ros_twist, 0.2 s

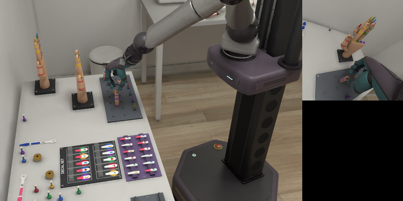R 520 -126 863, 0 -1 -100, 56 -83 1, 18, tips 15 31 124, 23 63 125, 6 64 125, -10 40 65, -21 39 59. Base. Camera 922 966 1629, -37 -72 -58, -90 44 1

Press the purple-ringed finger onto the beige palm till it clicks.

twist: {linear: {x: 0.000, y: 0.000, z: 0.000}, angular: {x: 0.00, y: 0.00, z: 0.00}}
gripper: {position: 0.019}
thumb: {thumb_x: 0.000, thumb_y: 0.000, thumb_z: 0.000}
index: {index_x: 0.000, index_y: 0.000, index_z: 0.000}
middle: {middle_x: 0.000, middle_y: 0.000, middle_z: 0.000}
ring: {ring_x: 0.000, ring_y: -0.001, ring_z: 0.007}
little: {little_x: 0.000, little_y: 0.000, little_z: 0.000}
cmd_vel: {linear: {x: 0.000, y: 0.000}, angular: {z: 0.00}}
